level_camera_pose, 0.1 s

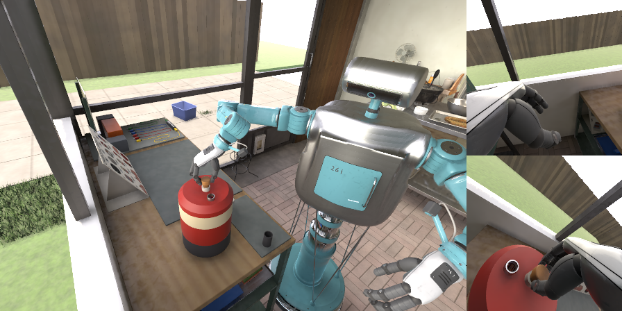R -72 511 622, 0 100 -1, -97 0 -24, 25, tips 15 26 124, 21 67 125, 3 66 125. L 324 474 256, -42 84 36, 66 0 76, 50, tips 15 -14 124, 21 -79 125, 4 -79 126. Base. Camera 832, 3 55 84, 100 -5 0
R482628405500600499403500476025t500500500i500500500m500500500 L581619314458584536566500576050t500500500i500500500m500500500 B500500500

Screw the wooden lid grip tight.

R482628405501600500406501465025t500499500i501501500m501501500
